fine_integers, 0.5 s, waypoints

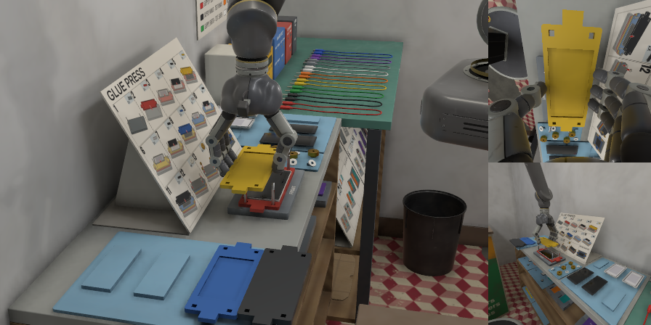R 469 184 98, 1 0 -100, 95 31 1, 74, tips 0 -51 176, 30 47 178, 0 46 178, -30 46 178. Base. Camera -162 1225 616, 49 -78 -39, -85 -52 -1
46856,18371,9793,18391,25426,82,7440,0,-5126,17568,3034,4651,17821,0,4644,17818,-3034,4635,17805,0,0,0

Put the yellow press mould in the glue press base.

47097,11768,9134,18400,25456,-23,5977,0,-3010,17277,3034,3595,17719,0,3601,17717,-3034,3609,17707,-9,1,3
